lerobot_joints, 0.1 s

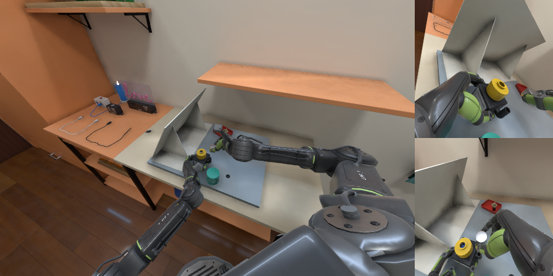R joints 41 65 -57 127 18 -71 127, 495 -254 140, 47 43 -77, 66 -75 0, 14, tips 15 25 124, 15 63 125, 7 43 65, -10 41 57, -21 40 52. L joints 27 -4 -65 81 -36 -52 140, 508 -187 56, 46 -78 -42, -86 -51 1, 60, tips 15 -11 124, 24 -86 125, 6 -86 126, -10 -43 56, -22 -42 51. Torso joints 432. Base. Head -25 42. Camera 98 -38 608, 67 -31 -67, -42 -91 0
{"right_j1.pos": 41.3, "right_j2.pos": 64.7, "right_j3.pos": -57.5, "right_j4.pos": 127.4, "right_j5.pos": 18.4, "right_j6.pos": -71.3, "right_j7.pos": 126.8, "right_grip.pos": 14, "right_thumb_x.pos": 14.8, "right_thumb_y.pos": 24.8, "right_thumb_z.pos": 124.4, "right_index_x.pos": 15.3, "right_index_y.pos": 63.4, "right_index_z.pos": 125.3, "right_middle_x.pos": 6.8, "right_middle_y.pos": 43.5, "right_middle_z.pos": 65.2, "right_ring_x.pos": -9.5, "right_ring_y.pos": 40.7, "right_ring_z.pos": 57.4, "right_little_x.pos": -21.3, "right_little_y.pos": 40.3, "right_little_z.pos": 52.5, "left_j1.pos": 27.4, "left_j2.pos": -3.6, "left_j3.pos": -64.8, "left_j4.pos": 81.0, "left_j5.pos": -35.5, "left_j6.pos": -51.6, "left_j7.pos": 139.7, "left_grip.pos": 63, "left_thumb_x.pos": 14.7, "left_thumb_y.pos": -10.6, "left_thumb_z.pos": 124.3, "left_index_x.pos": 23.8, "left_index_y.pos": -86.3, "left_index_z.pos": 125.1, "left_middle_x.pos": 6.2, "left_middle_y.pos": -85.5, "left_middle_z.pos": 125.6, "left_ring_x.pos": -10.3, "left_ring_y.pos": -43.1, "left_ring_z.pos": 55.9, "left_little_x.pos": -22.2, "left_little_y.pos": -41.7, "left_little_z.pos": 50.6, "t1.pos": 432.1, "forward.pos": 0.0, "left.pos": 0.0, "turn_left.pos": 0.0, "pan.pos": -24.7, "tilt.pos": 42.2}

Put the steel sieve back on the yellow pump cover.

{"right_j1.pos": 42.0, "right_j2.pos": 61.1, "right_j3.pos": -58.5, "right_j4.pos": 128.9, "right_j5.pos": 16.7, "right_j6.pos": -75.9, "right_j7.pos": 127.6, "right_grip.pos": 0, "right_thumb_x.pos": 16.7, "right_thumb_y.pos": 41.4, "right_thumb_z.pos": 120.3, "right_index_x.pos": 18.1, "right_index_y.pos": 47.0, "right_index_z.pos": 119.9, "right_middle_x.pos": 6.7, "right_middle_y.pos": 43.5, "right_middle_z.pos": 63.5, "right_ring_x.pos": -9.6, "right_ring_y.pos": 40.8, "right_ring_z.pos": 57.0, "right_little_x.pos": -21.2, "right_little_y.pos": 40.7, "right_little_z.pos": 51.3, "left_j1.pos": 27.4, "left_j2.pos": -3.6, "left_j3.pos": -64.8, "left_j4.pos": 81.0, "left_j5.pos": -35.4, "left_j6.pos": -51.7, "left_j7.pos": 139.6, "left_grip.pos": 48, "left_thumb_x.pos": 19.5, "left_thumb_y.pos": -56.7, "left_thumb_z.pos": 110.4, "left_index_x.pos": 21.4, "left_index_y.pos": -61.3, "left_index_z.pos": 121.3, "left_middle_x.pos": 5.6, "left_middle_y.pos": -60.8, "left_middle_z.pos": 119.3, "left_ring_x.pos": -10.6, "left_ring_y.pos": -42.5, "left_ring_z.pos": 55.7, "left_little_x.pos": -21.9, "left_little_y.pos": -41.7, "left_little_z.pos": 50.5, "t1.pos": 432.1, "forward.pos": 0.0, "left.pos": 0.0, "turn_left.pos": 0.0, "pan.pos": -24.7, "tilt.pos": 42.2}
